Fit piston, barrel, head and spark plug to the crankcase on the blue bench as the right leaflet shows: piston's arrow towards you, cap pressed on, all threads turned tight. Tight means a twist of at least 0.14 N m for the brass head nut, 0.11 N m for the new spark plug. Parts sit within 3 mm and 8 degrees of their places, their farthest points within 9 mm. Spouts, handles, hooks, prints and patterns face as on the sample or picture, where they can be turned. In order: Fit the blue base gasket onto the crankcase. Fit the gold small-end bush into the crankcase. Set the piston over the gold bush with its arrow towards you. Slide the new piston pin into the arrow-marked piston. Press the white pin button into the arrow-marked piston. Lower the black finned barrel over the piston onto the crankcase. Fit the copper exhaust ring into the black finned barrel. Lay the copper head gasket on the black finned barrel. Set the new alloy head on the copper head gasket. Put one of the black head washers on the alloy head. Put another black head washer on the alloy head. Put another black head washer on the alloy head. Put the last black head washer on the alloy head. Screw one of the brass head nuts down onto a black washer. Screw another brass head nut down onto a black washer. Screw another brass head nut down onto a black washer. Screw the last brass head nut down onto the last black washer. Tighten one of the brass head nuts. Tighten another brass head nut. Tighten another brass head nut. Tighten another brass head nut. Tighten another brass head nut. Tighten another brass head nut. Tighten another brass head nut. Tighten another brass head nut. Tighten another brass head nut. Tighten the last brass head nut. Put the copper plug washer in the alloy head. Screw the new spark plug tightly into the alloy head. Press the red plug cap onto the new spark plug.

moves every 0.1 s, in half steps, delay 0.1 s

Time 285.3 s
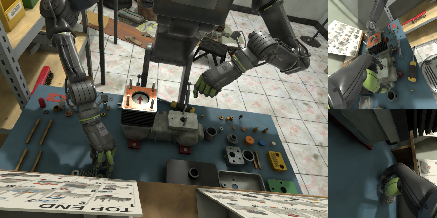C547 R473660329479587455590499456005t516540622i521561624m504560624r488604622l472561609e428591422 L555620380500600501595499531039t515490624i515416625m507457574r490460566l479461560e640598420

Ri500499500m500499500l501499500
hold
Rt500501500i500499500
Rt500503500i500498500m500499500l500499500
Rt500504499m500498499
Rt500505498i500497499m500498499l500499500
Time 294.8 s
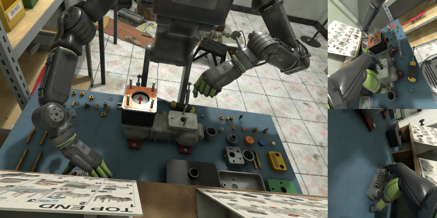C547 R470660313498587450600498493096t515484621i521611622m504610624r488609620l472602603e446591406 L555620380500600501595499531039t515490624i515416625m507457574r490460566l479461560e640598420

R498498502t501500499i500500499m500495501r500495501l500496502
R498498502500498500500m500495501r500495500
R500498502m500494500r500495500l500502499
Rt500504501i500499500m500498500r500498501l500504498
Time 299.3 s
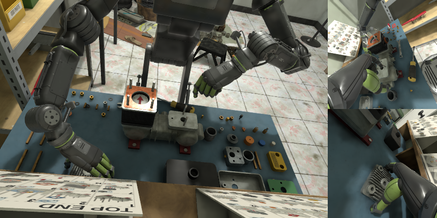C547 R470660321500598479599498488096t515480618i521613620m504614621r488615617l472612597e450587400 L555620380500600501595499531039t515490624i515416625m507457574r490460566l479461560e640597420

hold
Rt500505503i500494503m500495503r500495503l500495504
Rt500508503i500497501m500495502r500496502l500496503
Rt500508503m500495501r500496501
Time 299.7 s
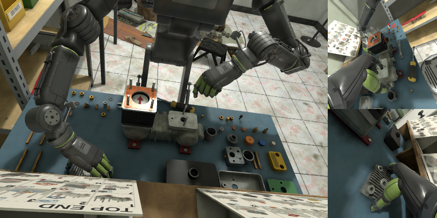C547 R470660321500598479599498488096t515484621i521610622m504608624r488609620l472606601e450587400 L556620380500600501595499531039t515490624i515416625m507457574r490460566l479461560e640597420

Rt500502501m500495501r500495501l500497502
Rm500499500r500494500
Rt500527505i500486504m500493501r500496501l500497501
Rt502555502i499473505m500486501r500493501
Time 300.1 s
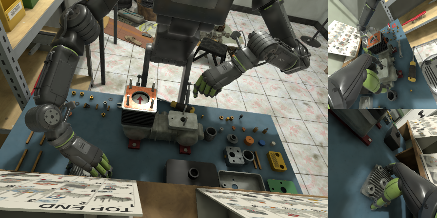C547 R470660321499598479599498488096t515484622i521610622m504605625r488604621l472603603e450586400 L555620380500600501595499531039t515490624i515416625m507457574r490460566l479461560e640597420

Rt504575492i499462504m500479500r500489502
Rm500477500r500487502
Rt503569490
Ri500463504m501476500
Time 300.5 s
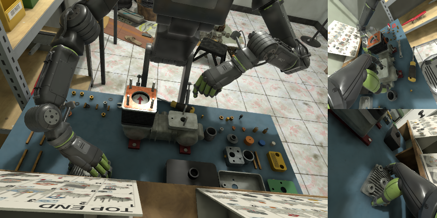C547 R470660321499598480599498488096t516492624i520606623m503605625r487605621l472600604e450586400 L555620380500600501595499531039t515490624i515416625m507457574r490460566l479461560e640597420

hold
hold
R501492504
R501482504t501569491
R502468502
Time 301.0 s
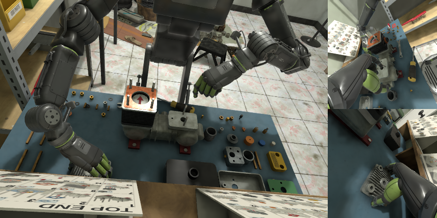C547 R470659322499598480599498488096t517491623i520606623m504605625r487605621l472600604e449586401 L555620380500600501595499531039t515490624i515416625m507457574r490460566l479461560e640597420

R502460502
R503468504
R501482504
Rt499569491i500464504r501486502
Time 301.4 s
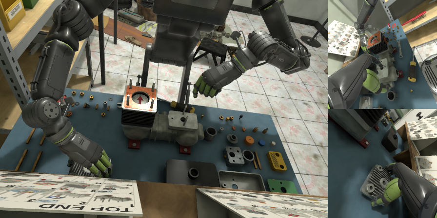C547 R470654322499598479599498488096t517491623i520606623m503605625r487605621l472600604e445585402 L555620380500600501595499531039t515490624i515416625m507457574r490460566l479461560e640597420

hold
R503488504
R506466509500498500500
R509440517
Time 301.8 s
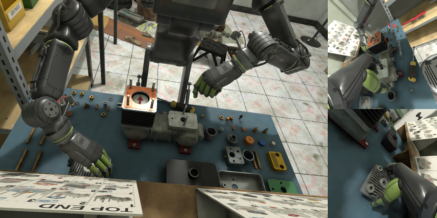C547 R470653322499598480599498488096t515491623i521606623m504605625r487605621l472600604e443584403 L555620380500600501595499531039t515490624i515416625m507457574r490460566l479461560e640597420

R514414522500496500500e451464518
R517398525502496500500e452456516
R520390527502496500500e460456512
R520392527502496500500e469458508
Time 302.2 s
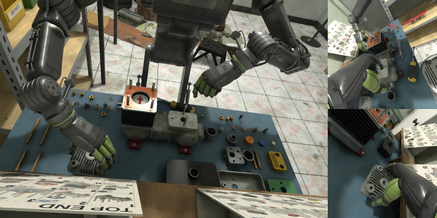C547 R473634326500598480600499491089t513499625i521603624m504602626r488602621l472600604e431576408 L555620380500600501595499531039t515490624i515416625m507457574r490460566l479461560e640598420

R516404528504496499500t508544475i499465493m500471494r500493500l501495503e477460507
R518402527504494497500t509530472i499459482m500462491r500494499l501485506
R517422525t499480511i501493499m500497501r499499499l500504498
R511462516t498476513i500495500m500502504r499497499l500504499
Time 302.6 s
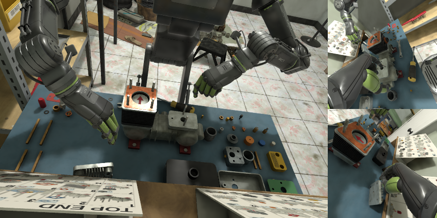C547 R476615332500598482600499494000t517562611i521565625m504561621r488589622l472594607e427569409 L555620380500600501595499531039t515490624i515416625m507457574r490460566l479461560e640598420

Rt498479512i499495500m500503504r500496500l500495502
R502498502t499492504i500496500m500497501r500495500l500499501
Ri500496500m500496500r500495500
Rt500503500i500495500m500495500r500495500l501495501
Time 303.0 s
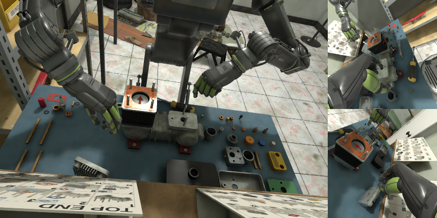C547 R477610334501598482600499495005t515540624i521559625m504562625r487584622l472593608e426567410 L555620380500600501595499531039t515490624i515416625m507457574r490460566l479461560e640598420

Ri500495500r500495500l501496502
Rt501500500i500499500m500501500r500498500
Rt499483500i500512500m500515500r500484500l496501500
Rt497468500i499513501m501518502r500477495l494486503
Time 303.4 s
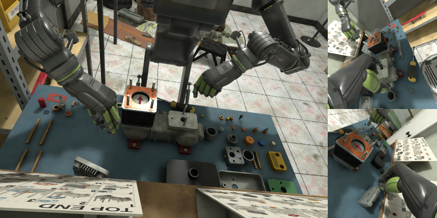C547 R477610334501598482600498495000t515542624i521554626m504558625r487579622l473590609e426567410 L555620380500600501595499531039t515490624i515416625m507457574r490460566l479461560e640598420

Rt494456500i499528503m501527505r501476492l498475504
Rt493458496i500528501m500528502r502477489l502476502
Rt495472494i501528498m500528499r502480486l507477498
Ri502527494m500528496r502482484l509478495
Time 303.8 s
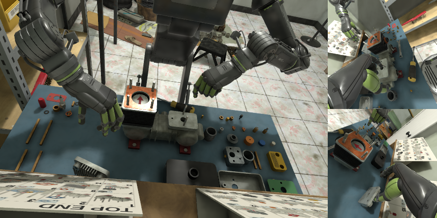C547 R477610334501598482600498495084t508492623i520588628m504593629r489546612l470564613e426567410 L555620380500600501595499531039t515490624i515416625m507457574r490460566l479461560e640598420

Ri502525492m500526493r502484483l509479493
Rm500516494r502487481l507483491
Rt500499500r502492484l504489493
Rr501497488l503494494
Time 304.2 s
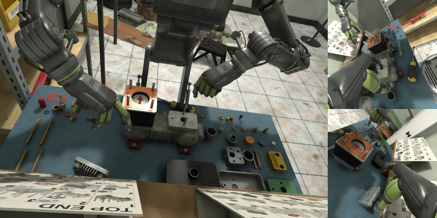C547 R477610334501598482600498495096t507484620i522615620m504622623r491527591l479540605e426567410 L555620380500600501595499531039t515490624i515416625m507457574r490460566l479461560e640598420

Rr500500491l503495494
Rr500502492l503496494
R500498502
R500512498496506501500r500502496l502498496
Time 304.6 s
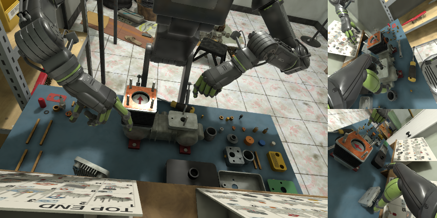C547 R477610334501598482600498495096t507483620i523617619m504623622r492525575l482532596e426567410 L555620380500600501595499531039t515490624i515416625m507457574r490460566l479461560e640598420

R500530492490512502500r499502496l502498496
R500548488487520505500r499502496l502498496
R500562482483524505500r499503496l502499496
R500566480481526506500r500503496l502499496
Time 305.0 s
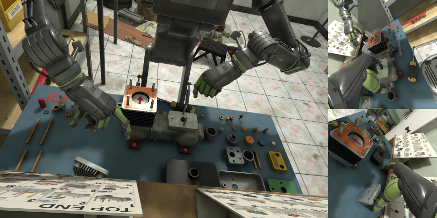C547 R477619331496597475599500483096t507483620i523617619m504623622r491528569l483530592e425572413 L555620380500600501595499531039t515490624i515416625m507457574r490460566l479461560e640598420

R500564480481526506500r500503496l502499496
R501552484482522503500r500503497l502499495
R504538489486516503500r499503497l502499495
R501522494490508502500r499503497l501499495
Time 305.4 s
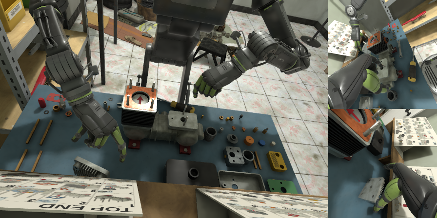C547 R476632325488593464594499466096t507483620i523617619m504623622r491532563l483528587e425577415 L555620380500600501595499531039t515490624i515416625m507457574r490460566l479461560e640598420

R502506500496502501500r499504497l501499495
R500498502r499504497l501499495
Rl501500495
Rl501500495
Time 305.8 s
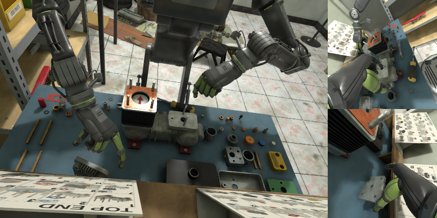C547 R476634325486592462593499464096t507483620i523617619m504623622r490536559l483527582e425578415 L555620380500600501595499531039t515490624i515416625m507457574r490460566l479461560e640598420

Rt501506502l501500495
Rl501500495
Rl501500495
Rl501501495
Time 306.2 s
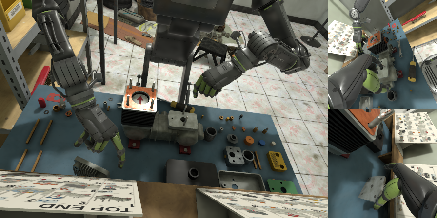C547 R476634325486592462593499464096t508489622i523617619m504623622r490538558l482527574e425578415 L555620380500600501595499531039t515490624i515416625m507457574r490460566l479461560e640598420

Rl502501495
Rl501501495
Rl501501495
Rl501501496
Rl501502496
Rl501502496
Rl500502496
Rl500502496
Rl500502496
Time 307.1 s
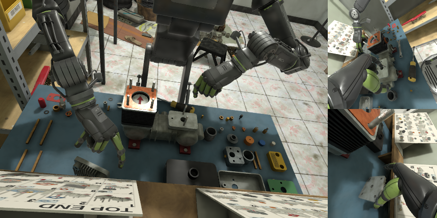C547 R476634325487592462593499464096t508489622i523617619m504623622r490538558l481531563e425578415 L555620380500600501595499531039t515490624i515416625m507457574r490460566l479461560e640598420

R497504496500498500500l500502496
R492514491500496502500l500502497
R491518487500494502500l500503497
R493518487l500503497
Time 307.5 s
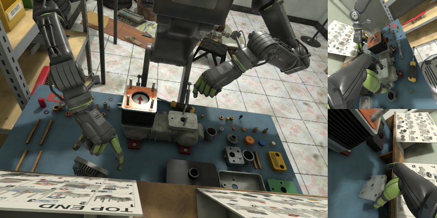C547 R475636323487592462594500466096t508489622i523617619m504623622r490538558l480533559e426578414 L555620380500600501595499531039t515490624i515416625m507457574r490460566l479461560e640598420

R494518489500498502500l500503497
R494516491l500503497e512504489
R494514491e512502489
R496514491
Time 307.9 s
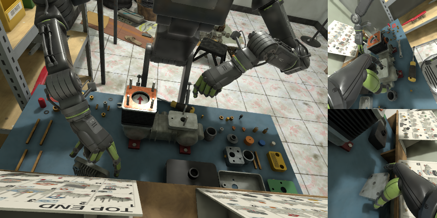C547 R474640320487592462595500468096t508489622i523617619m504623622r490538558l479537555e429580412 L555620380500600501595499531039t515490624i515416625m507457574r490460566l479461560e640598420

R499510494
R500502498498500500500
hold
hold
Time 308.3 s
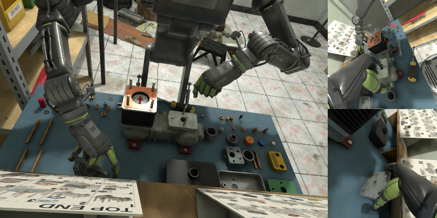C547 R473642319487591462595500468096t508489622i523617619m504623622r490538558l479538554e431581411 L555620380500600501595499531039t515490624i515416625m507457574r490460566l479461560e640597420

R500498502t502508502m500487504
Rm500484505
Rt504508501m500486503
Rt503509500m500491500
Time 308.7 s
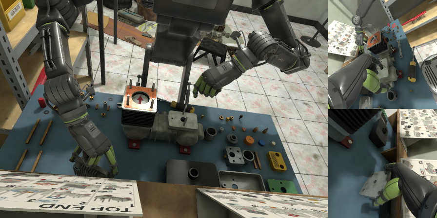C547 R473642319487591462595500468096t510495623i523617619m504611625r490538558l479538554e431581411 L555620380500600501595499531039t515490624i515416625m507457574r490460566l479461560e640597420

Rt502512500m500490501
Rt499513500m499486502
Rt498510500m500482502
Rt498503500m500481502
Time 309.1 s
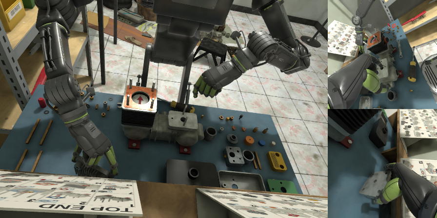C547 R473643319487591462595500468096t511499623i523617619m503612625r490538558l479538554e431581411 L555620380500600501595499531039t515490624i515416625m507457574r490460566l479461560e640597420

Rt499499501
Rt498501502
hold
hold
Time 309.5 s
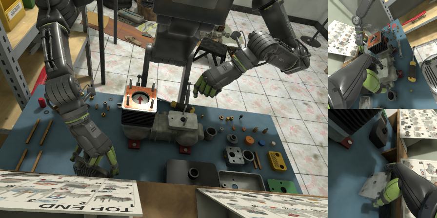C547 R474642319487591462595500468096t510490623i523617619m503606626r490538558l479538554e431581411 L556620380500600501595499531039t515490624i515416625m507457574r490460566l479461560e640597420

hold
hold
R504498507498500500500
R507500517494498503500
R509500525491498506500
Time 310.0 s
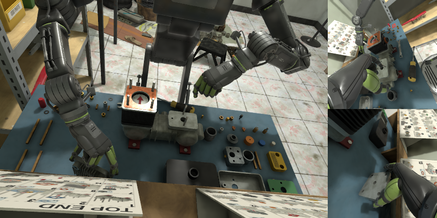C547 R474642319486591461595500468096t510490623i523617619m503606626r490538558l479538554e430581412 L555620380500600501595499531039t515490624i515416625m507457574r490460566l479461560e640597420

R512502528489500506500
R514504530489500504500
R516506529493500504500
R516508528
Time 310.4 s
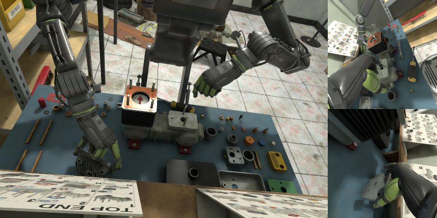C547 R475643325483587453595501468096t510489623i523617619m502605626r490538558l479538554e425581417 L555620381500600501595499531039t515490624i515416625m507457574r490460566l479461560e640597420

R516508528502500500500
R511510522504500497500
R510508518506500499500
R506504511
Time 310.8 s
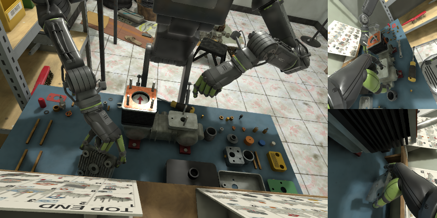C547 R478645329483587454594501467096t511489623i523617619m502604626r490538558l479538554e424582419 L555620380500600501595499531039t515490624i515416625m507457574r490460566l479461560e640597420

R503500504
hold
hold
R504504507502500500500
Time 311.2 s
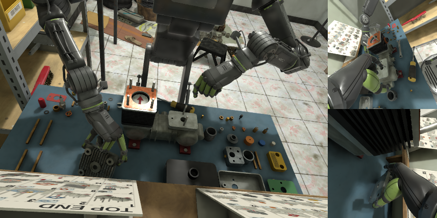C547 R478646331484588455595501467096t511489623i523617619m502604626r490538558l479538554e424582419 L555620380500600501595499531039t515490624i515416625m507457574r490460566l479461560e640597420

R507510515504500499500
R508514521506500499500
R510516520509498496500
R510520518513498495500
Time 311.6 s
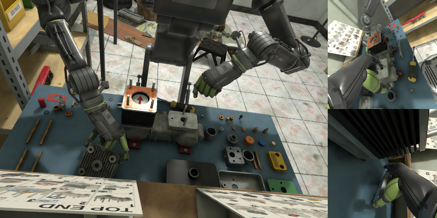C547 R480650335486590460595501468096t511489623i523617619m503604626r490538558l479538554e424583420 L555620380500600501595499531039t515490624i515416625m507457574r490460566l479461560e640597420

R509520517515500493500
R507520515515500493500
R506520511515500495500
R504518509513500495500
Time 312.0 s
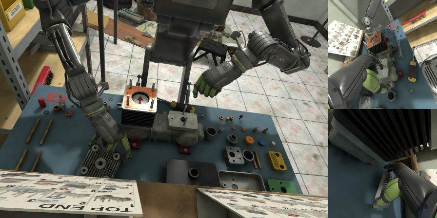C547 R481655338490595470595500468096t511489623i523617619m503604626r490538558l479538554e426585419 L555620380500600501595499531039t515490624i515416625m507457574r490460566l479461560e640597420

R504516507511500496500
R503514506509500496500
R503512504507500496500e510502488
R502508502506500499500t506512501
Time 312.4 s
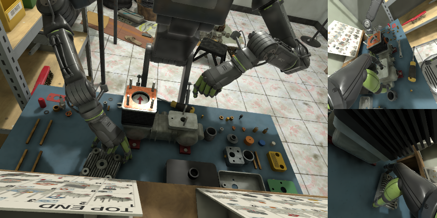C547 R482659339494597477595499468096t511493624i523617619m503598626r490538558l479538554e428587418 L555620380500600501595499531039t515490624i515416625m507457574r490460566l479461560e640597420

R498508502504500499500t509507499
R498504502502500500500t507502499
Rt499496500m500497500
Rt500491500
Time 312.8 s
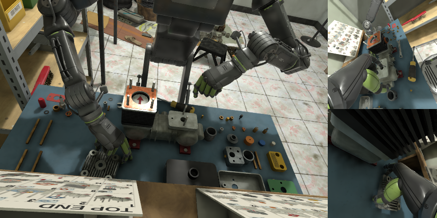C547 R482660339494598479595499468090t517501624i523617619m503594626r490538558l479538554e429587417 L556620380500600501595499531039t515490624i515416625m507457574r490460566l479461560e640597420

Rt500488499
Rt499493499
R500496502t497501500
R501478504t497505501
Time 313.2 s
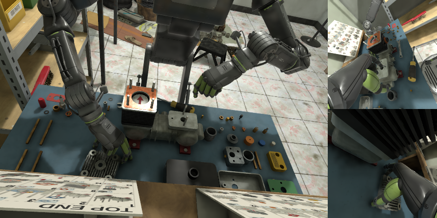C547 R482660339494598479595499468096t515491624i523617619m503594626r490538558l479538554e429587417 L555620380500600501595499531039t515490624i515416625m507457574r490460566l479461560e640598420

R502458502t498505501
R498454490502496500500
R491462475506490499500
R484478458510482498500t500501500
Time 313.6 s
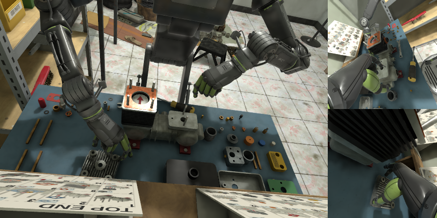C547 R481652337495598481596499472094t513496625i523617619m503592626r490538558l479538554e429584415 L555620381500600501595499531039t515490624i515416625m507457574r490460566l479461560e640598420

R478492449514478497500
R481498453511480496500
R487498464509484496500
R493498483
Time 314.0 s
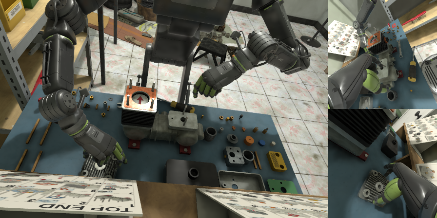C547 R478652328500599488599498485093t514497625i523617619m503592626r490538558l479538554e439584406 L555620380500600501595499531039t515490624i515416625m507457574r490460566l479461560e640598420

hold
hold
hold
hold
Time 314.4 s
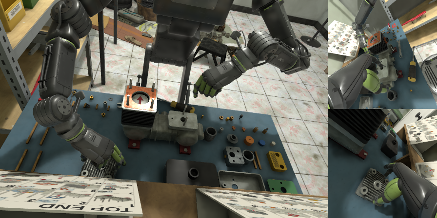C547 R477652326501599490599498487093t514497625i523617619m503592626r490538558l479538554e444584402 L555620381500600501595499531039t515490624i515416625m507457574r490460566l479461560e640598420

hold
hold
R500498502
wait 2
Rt501492499i499490505m501514499r500497516l502496511
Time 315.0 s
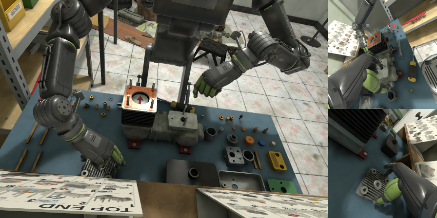C547 R477652326500599490599498487093t514497625i523617619m503592626r490538558l479538554e444584402 L555620380500600501595499531039t515490624i515416625m507457574r490460566l479461560e640598420

Rt501483494i499501498m501523494r498519552l500508541
Rt502477490i499514487m500533484r497566555l494553549
Rt501476485i499518486r496588527l490587517
Rt502484487m500512491r500565497
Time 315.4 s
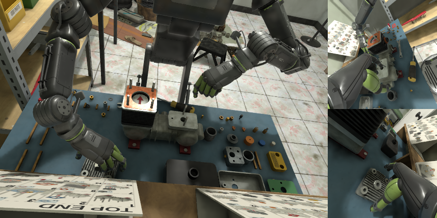C547 R477652326500599490599498487096t515472615i521625612m504625613r487596619l474588607e444584402 L555620380500600501595499531039t515490624i515416625m507457574r490460566l479461560e640598420

Rt498493493i500505495m500506495r501529490l496535478
Rt499498497m500503497r501512494
Rr500508495l499505494
hold
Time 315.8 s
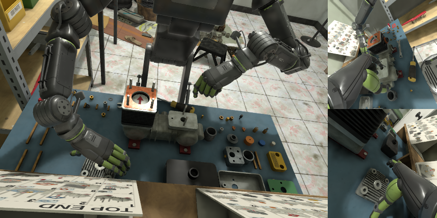C547 R477652326500599490599498487096t515464607i521630607m504630609r488628607l469624585e444584402 L555620380500600501595499531039t515490624i515416625m507457574r490460566l479461560e640598420

Rt500503503i500494505m500493505r500494505l501497504
Rt500512510i500488510m500488510r500488510l503491510
Rt500512509i500488509m500488509r500488509
Rt500510506i500491506r500495504l501491508
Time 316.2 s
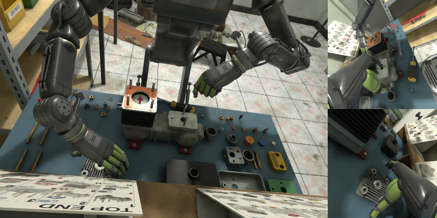C547 R477652326500599490599498487096t515471614i521621614m504622616r488621613l471618591e444584402 L555620380500600501595499531039t515490624i515416625m507457574r490460566l479461560e640598420

Rt500506503i500495504m500495504r500496503l500495504
Ri500497503m500497503r500497502
Rt500501502i500497501m500498501l500499501
Rt501517505i500485505m500491502
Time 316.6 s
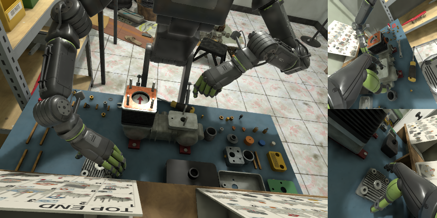C547 R477652326500599490599498487096t515480619i521614620m504615621r488615617l472612597e444584402 L555620380500600501595499531039t515490624i515416625m507457574r490460566l479461560e640598420

Rt500498499i500499500m500499500
Rt500508502i500498501m500498501
Rt500492497i500507497m500504499
Rt500495498
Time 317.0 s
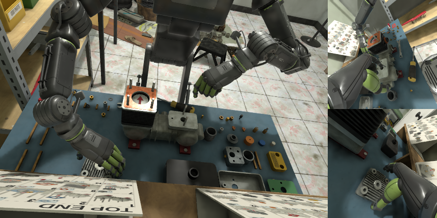C547 R477652326500599490599498487096t515486621i521609621m504611622r488615617l472611597e444584402 L555620380500600501595499531039t515490624i515416625m507457574r490460566l479461560e640598420

hold
hold
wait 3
R501496504
hold
